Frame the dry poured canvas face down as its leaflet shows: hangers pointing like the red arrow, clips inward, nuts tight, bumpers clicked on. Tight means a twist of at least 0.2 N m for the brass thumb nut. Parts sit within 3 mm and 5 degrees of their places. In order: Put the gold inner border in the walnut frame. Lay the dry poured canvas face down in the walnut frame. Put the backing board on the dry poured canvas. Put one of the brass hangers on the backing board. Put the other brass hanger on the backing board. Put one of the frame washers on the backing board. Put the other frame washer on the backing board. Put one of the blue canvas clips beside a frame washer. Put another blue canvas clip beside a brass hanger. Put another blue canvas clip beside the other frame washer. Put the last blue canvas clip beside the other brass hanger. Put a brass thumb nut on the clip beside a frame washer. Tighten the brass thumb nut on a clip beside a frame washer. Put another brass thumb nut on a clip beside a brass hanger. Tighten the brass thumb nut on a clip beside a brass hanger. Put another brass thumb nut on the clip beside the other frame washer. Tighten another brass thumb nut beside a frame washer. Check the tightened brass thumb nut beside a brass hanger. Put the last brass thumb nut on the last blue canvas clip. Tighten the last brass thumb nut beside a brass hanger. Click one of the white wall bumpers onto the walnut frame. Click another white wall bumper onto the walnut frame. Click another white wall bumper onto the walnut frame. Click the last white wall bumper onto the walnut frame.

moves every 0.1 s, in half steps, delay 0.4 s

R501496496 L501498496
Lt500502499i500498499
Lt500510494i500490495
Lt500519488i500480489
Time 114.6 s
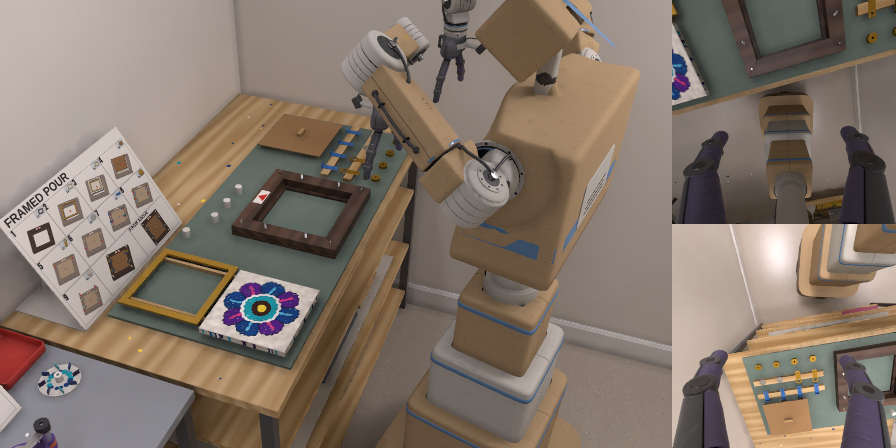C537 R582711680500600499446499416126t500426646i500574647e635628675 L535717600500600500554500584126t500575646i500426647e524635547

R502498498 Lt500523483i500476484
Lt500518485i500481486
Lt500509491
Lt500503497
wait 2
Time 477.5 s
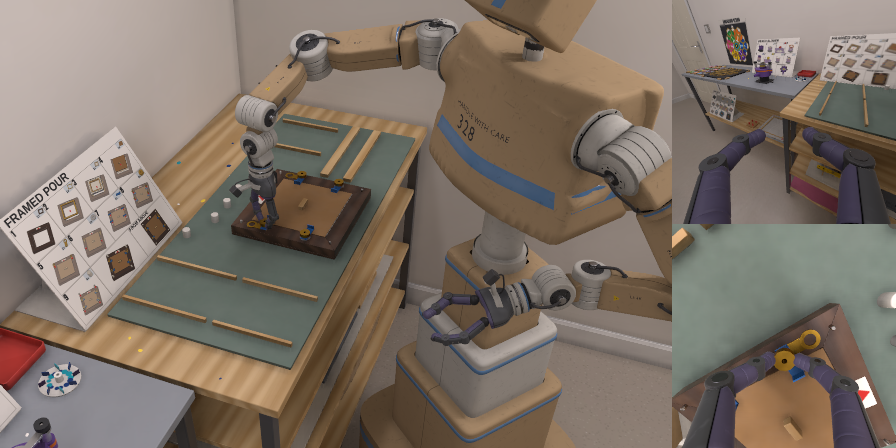C537 R463769609500600501441500581018t500483645i500518646e493673643 L554742493405527484483500599043t500530646i500471647e671716481

R502496500500616500500
R502496500500618500500
R502496500500616502500
R502496500500616502500
R502496500500620502500
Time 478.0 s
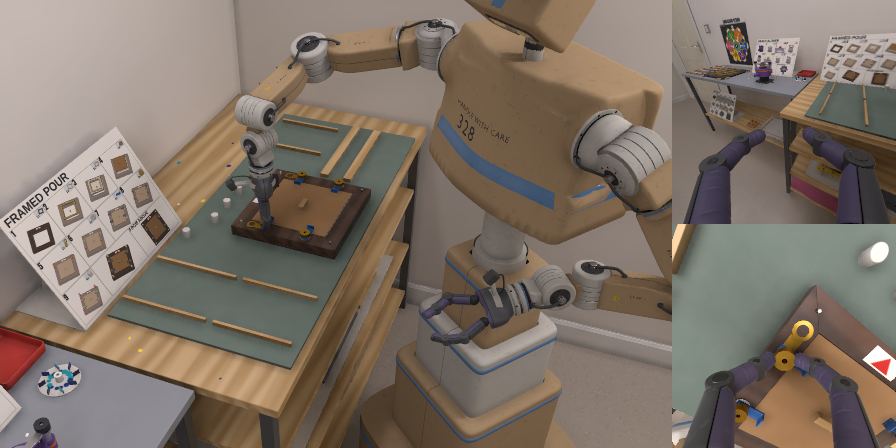C537 R463769609500600500498500600018t500483645i500518646e494676644 L554742493405527484483500599043t500530646i500471647e671716481

R502496502500618500500e502506498
R502496500498616500500
R504496499500618502500e500498498
R504496499500618502500
R504496499500618500500e499496496
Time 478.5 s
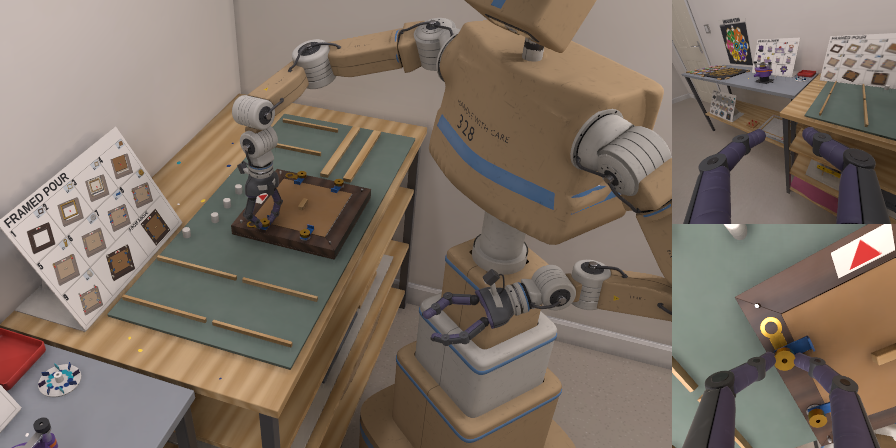C537 R462769609500600501582500557018t500483645i500518646e495679644 L554742493405527484483500599043t500530646i500471647e671716481

R504496499500616500500
R504496499500618502500e500498498
R504496499500618502500
R502496500498618500500e497496496
R504496499498618500500
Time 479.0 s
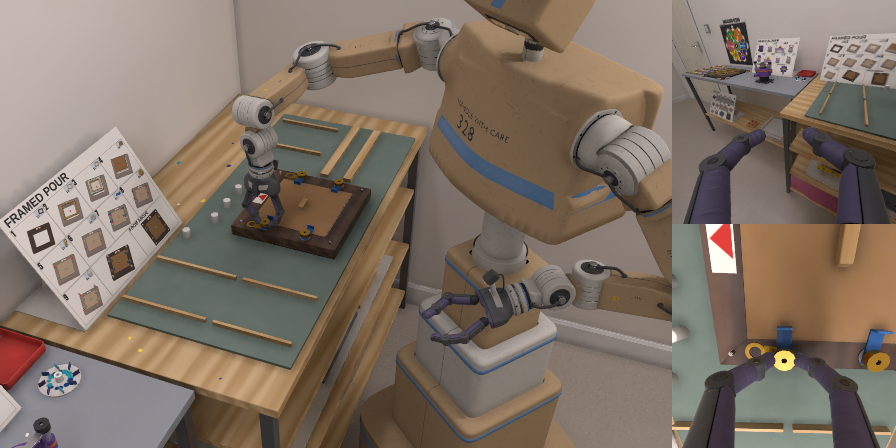C537 R462769609500600501584500445018t500483645i500517646e495679644 L554742493405527484483500599043t500530646i500471647e671716481

R504496499500616502500e499500496
R502496498500618500500
R502496498500618500500e499498494
R504496499500620502500e497496496
R502496500500618502500
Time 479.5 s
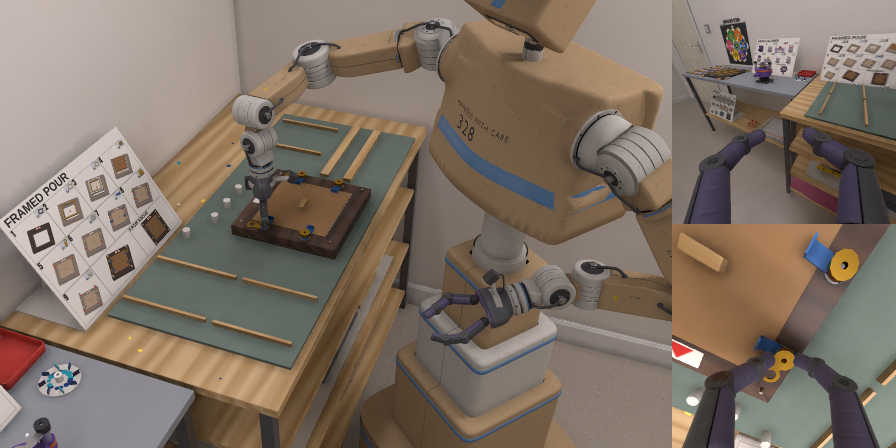C537 R463769609500600500501500400018t500483645i500517646e495679645 L554742493405527484483500599043t500530646i500471647e671717481

R502496498498618502500e500500498
R502496498498616502500
R502496500500616500500
R502496500500606500500t500512495i500484494e501506496
R502496498500566502500t500503499i500495499
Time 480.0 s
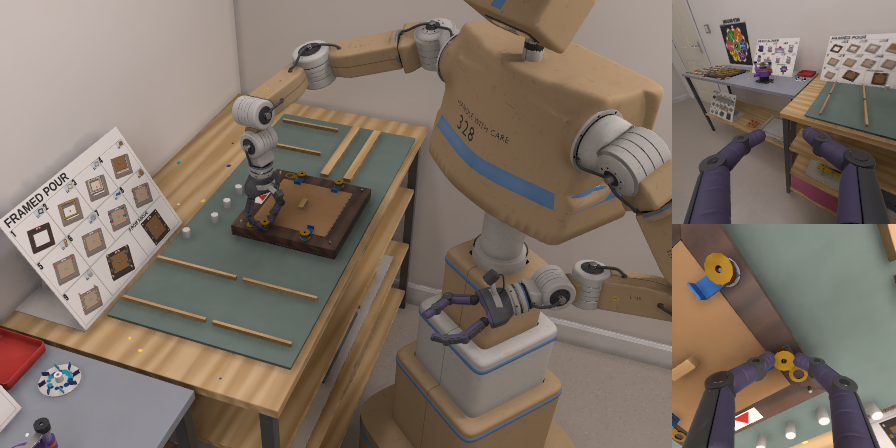C537 R463770609500600501407501463018t500482645i500517646e495679644 L554742493405527484483500599043t500530646i500471647e671717481

R502492500t500499500i500501500
R502482500500488500500t500497500i500503500
R502476500500460500500t500497500
R502482502500426500500
R502492502500398498500i500502500e493476495
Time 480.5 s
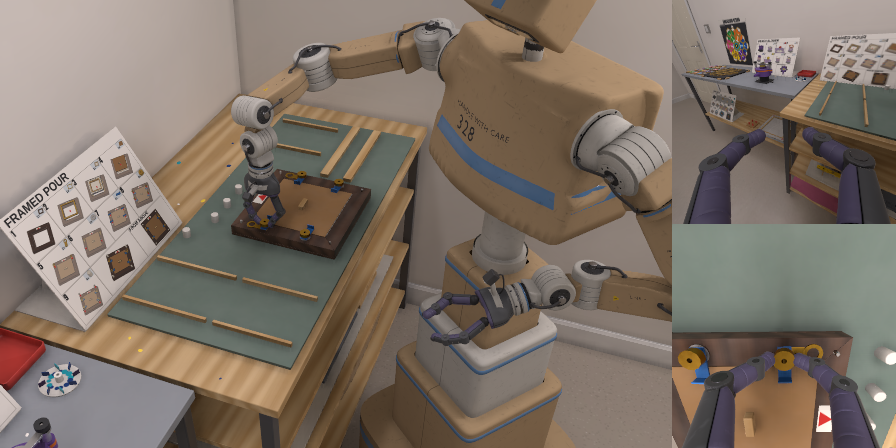C537 R463769609500600501409500542019t500482645i500518647e495681644 L554742493405527484483500599043t500530646i500471647e671717481

R502496500500384498500t500499500i500502500e493474493
R502496500500380500500
R504498501500384500500t500499500
R504498501500384498500
R502496502502384500500e496482493
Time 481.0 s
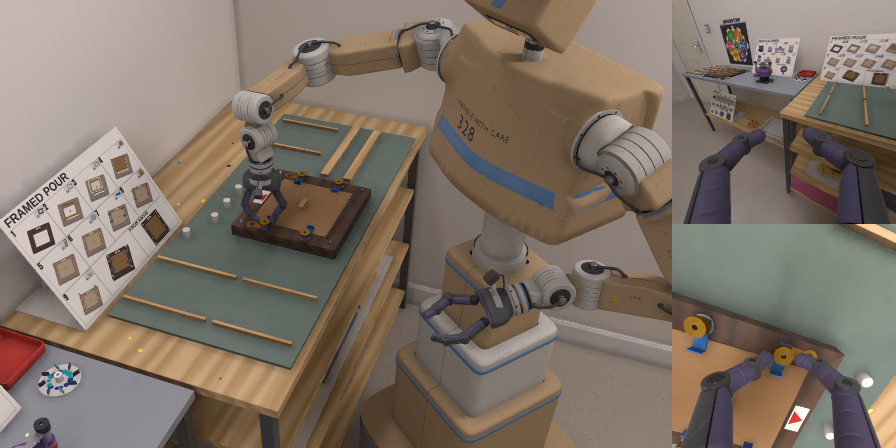C537 R463766609500600500400500495025t500478646i500521647e495677645 L555742493405527484483500599043t500530646i500471647e671717481

R502496500500380500500
R502496500500380500500
R502496500500380500500
R502498500500382500500
R502496500502382500500
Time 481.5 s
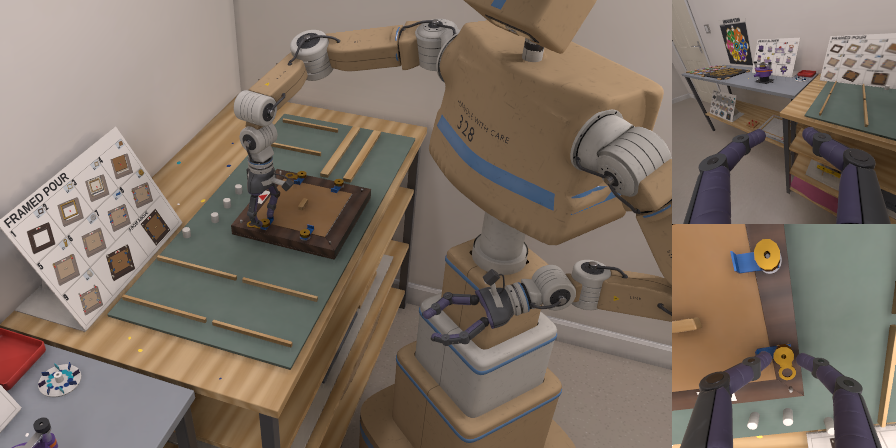C537 R463766609500600500458500409028t500477646i500522647e494673645 L554742493405527484483500599043t500530646i500471647e671717481

R504496499502384500500
R502496500500384500500
R502498502500382498500e495482487
R502498502500382498500
R502496502500382500500
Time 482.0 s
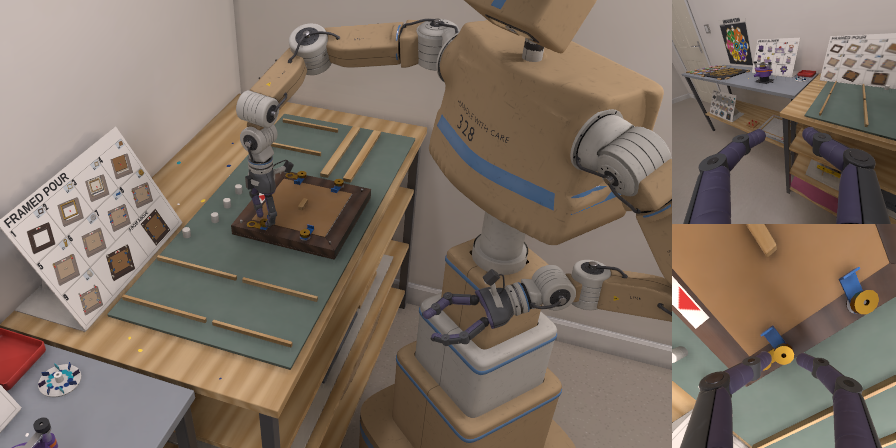C537 R463766609500600500563500422028t500477646i500522647e493669643 L554742493405527484483500599043t500530646i500471647e671717481

R502496502500382500500
R502496502500380500500e496494493
R502496500500380500500
R502498502500384500500e500502498
R502498500500382500500e500508500
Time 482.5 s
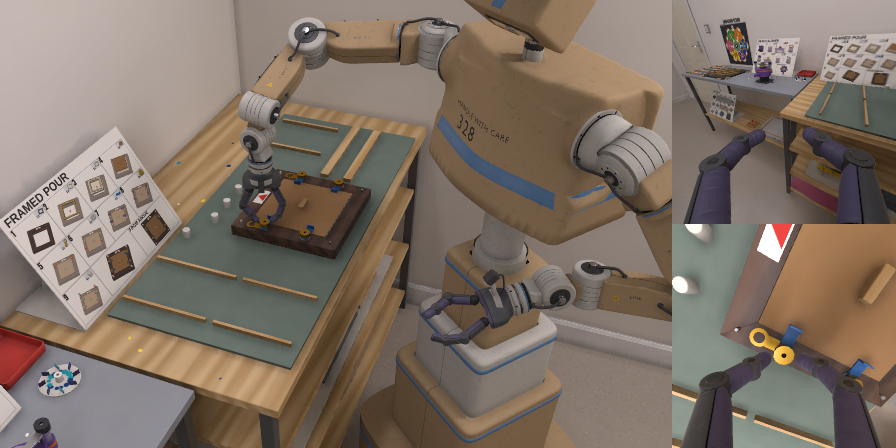C537 R463766609501600500598499519028t500477646i500522647e492664641 L554742493405527484483500599043t500530646i500471647e671717481

R502500502500380500500
R502504502500388500500e499504496
R502508500500420500500
R502512500500450500500
R502506500500476500500
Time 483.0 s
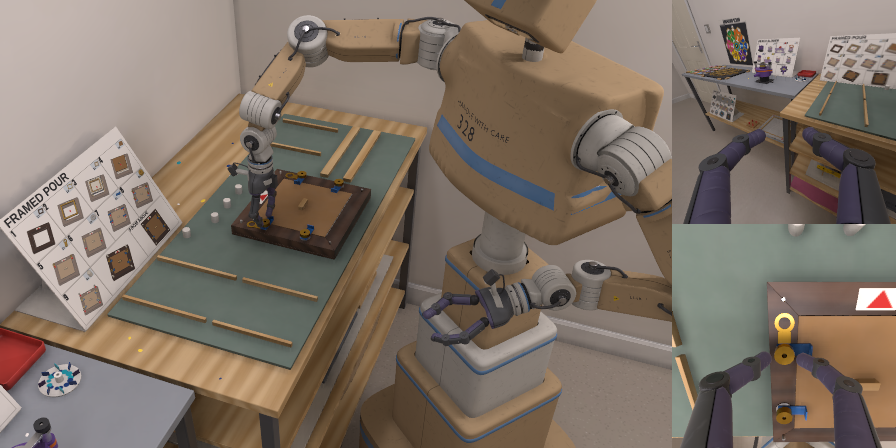C537 R463767609500600501516499599028t500477646i500522647e492663641 L554743493405527484483500599043t500530646i500471647e671717481

hold
hold
Rt500504500i500495500
hold
Rt500504500i500495500
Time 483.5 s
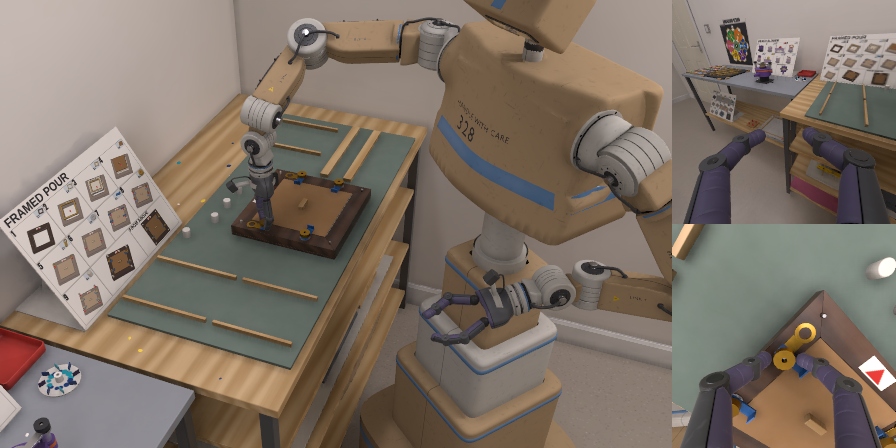C537 R463769609500600501463499593028t500477646i500522647e492664639 L554742493405527484483500599043t500530646i500471647e671717481

Rt500499500i500499499
Rt500506498i500489496
Rt500513495i500480491
R502498500500504500500t500517493i500475488
R502496500500518500500i500476489
R502496500500540500500
R502496500500572500500i500476490
R502496500500598502500
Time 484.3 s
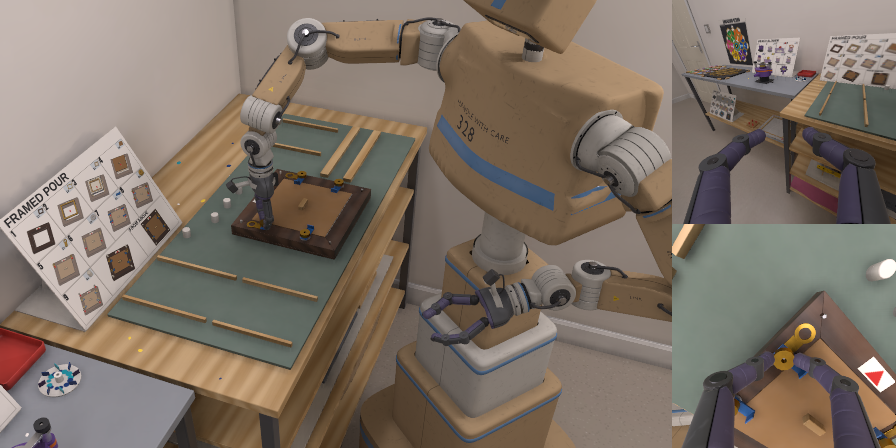C537 R462769609500600501464499593019t500482645i500518646e492664640 L554742493405527484483500599043t500530646i500471647e671717481

R502496500500608502500
R504496499498610502500
R504496499500610502500
R502496500500614500500
R502496500500612500500
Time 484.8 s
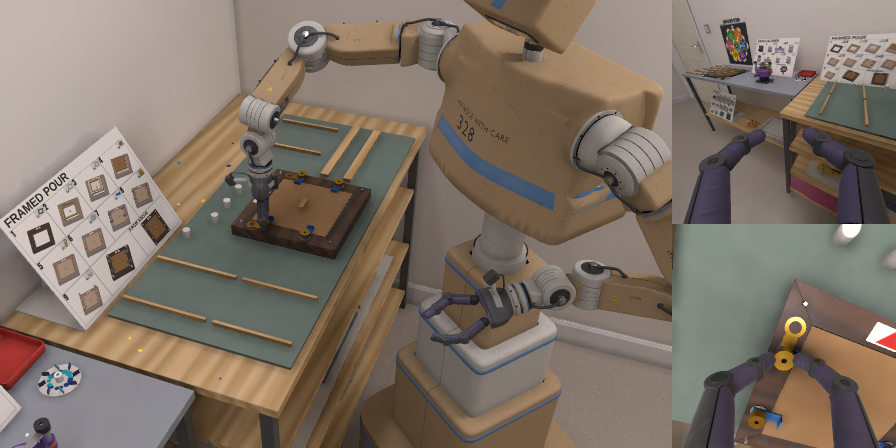C537 R462769609500600501523499597018t500483645i500517646e492668641 L554742493405527484483500599043t500530646i500471647e671717481

R502496500500610502500
R502496500500612502500
R502496500498612502500
R502498500498614500500
R502496500500612500500
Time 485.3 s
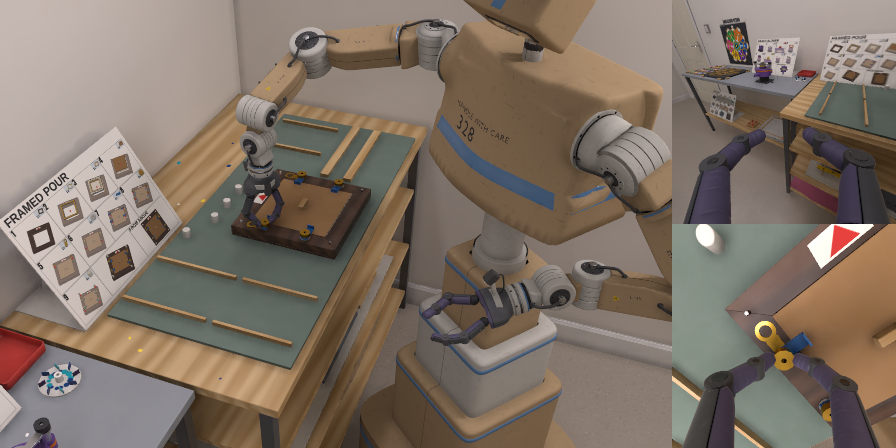C537 R463769609500600501591499541018t500482645i500517646e493672643 L554742493405527484483500599043t500530646i500471647e671717481

R502496498500610500500e501508494
R502496498500610502500
R502496500500610502500
R502496500500610500500
R502496500500612500500
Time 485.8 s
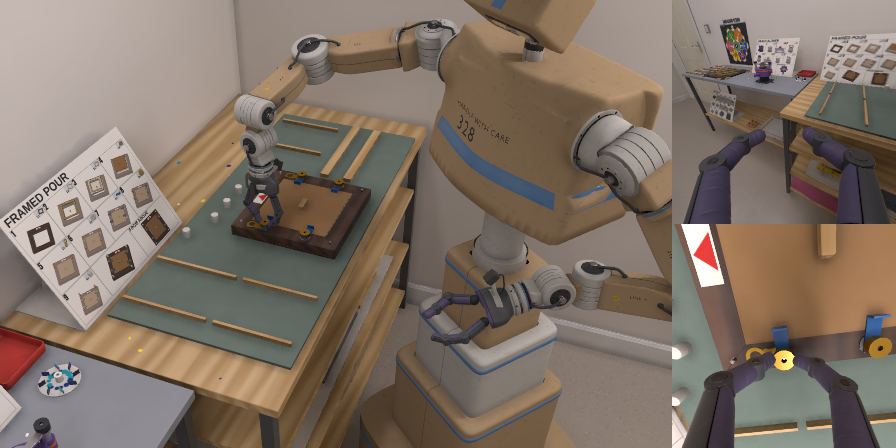C537 R463769609500600500574500433018t500482645i500517646e494676644 L554742493405527484483500599043t500530646i500471647e671717481

R502496500500610502500e500502498
R502496500500612502500
R502496500500612502500e499498496
R502498500500612500500
R502496500498610500500e500500500
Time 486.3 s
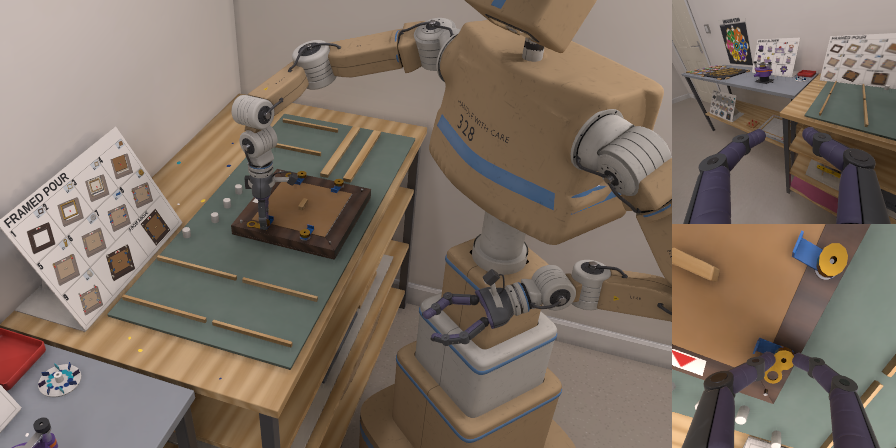C537 R463769609501600500481501402018t500482645i500517646e495679644 L554742493405527484483500599043t500530646i500471647e671717481

R502496502500610502500
R502496500500612502500
R502496500500612502500e501508496
R502496502500604500500t500511496i500483493
R502496500500562500500t500503499i500495498
